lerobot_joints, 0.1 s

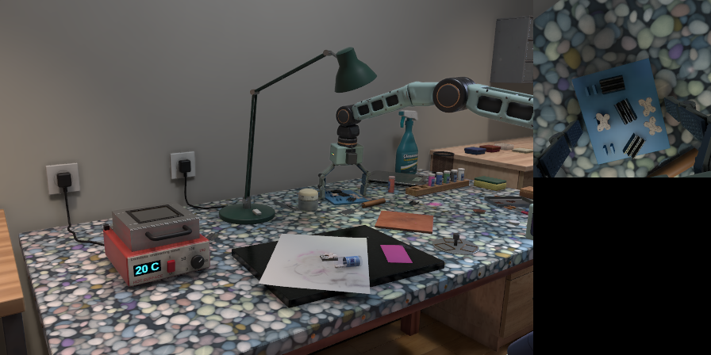R joints -13 72 -2 36 -1 67 29, 736 144 759, 10 -3 -100, -28 -96 0, 138. Torso joints 262. Base. Camera -431 1159 1176, 83 -51 -22, -52 -85 0
{"j1.pos": -13.2, "j2.pos": 72.1, "j3.pos": -2.0, "j4.pos": 36.2, "j5.pos": -0.7, "j6.pos": 66.7, "j7.pos": 29.1, "grip.pos": 100, "t1.pos": 261.6, "forward.pos": 0.0, "left.pos": 0.0, "turn_left.pos": 0.0}

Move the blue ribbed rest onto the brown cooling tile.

{"j1.pos": -13.2, "j2.pos": 72.2, "j3.pos": -2.1, "j4.pos": 36.3, "j5.pos": -0.7, "j6.pos": 66.4, "j7.pos": 29.1, "grip.pos": 100, "t1.pos": 261.6, "forward.pos": 0.1, "left.pos": -0.2, "turn_left.pos": 0.0}
